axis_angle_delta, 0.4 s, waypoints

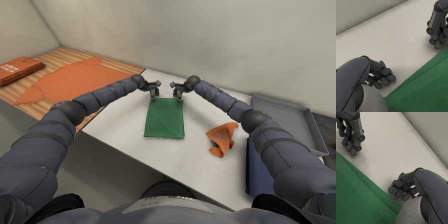R 673 -59 22, -9 17 -98, 97 22 -5, 55, tips 15 11 125, 21 82 126, 4 82 126, -13 83 122, -28 84 110. L 683 83 23, -9 -17 -98, -97 22 5, 55, tips 15 -12 125, 21 -81 126, 4 -82 126, -13 -82 122, -28 -85 109. Base. Head 0 52. Camera 125 0 567, 62 0 -78, 0 -100 0

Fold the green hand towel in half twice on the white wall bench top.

right position: -0.2 -0.1 -0.4; rotation: 0.45 -0.89 0.04 1.1; gripper: 4.9; thumb: 0.0 0.6 -0.1; index: -0.1 -0.3 0.0; middle: 0.0 -0.3 0.0; ring: 0.0 -0.5 0.0; little: 0.0 -0.5 0.0
left position: -0.1 0.0 -0.4; rotation: 0.03 -1.00 0.01 1.0; gripper: 4.9; thumb: 0.1 -0.5 0.0; index: 0.0 0.3 0.0; middle: 0.0 0.2 -0.1; ring: 0.0 0.4 0.0; little: 0.0 0.5 0.0
base: 0.0 0.0 0.0
